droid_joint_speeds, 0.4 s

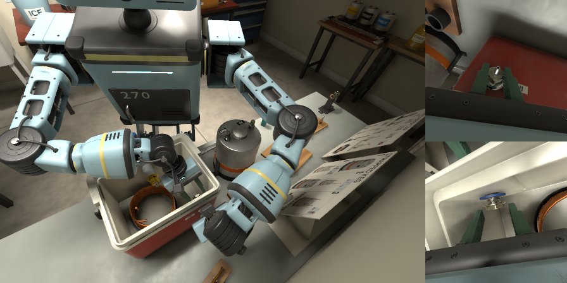R joints 99 4 -97 103 60 -63 80, 387 147 903, 19 42 -89, 45 -84 -30, 45. L joints 106 32 -104 78 116 -91 -106, 459 186 898, -52 -11 -85, 47 -87 -17, 25. Torso joints 456. Base. Camera 703 146 1542, -64 9 -76, 7 100 6

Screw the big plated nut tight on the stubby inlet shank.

[0.03, -0.07, -0.01, -0.03, 0.01, -0.11, -0.02, 0.81, -0.01, -0.14, -0.02, -0.16, -0.01, -0.20, 0.09, 1.00, 0.000, 0.000, 0.000, 0.000]
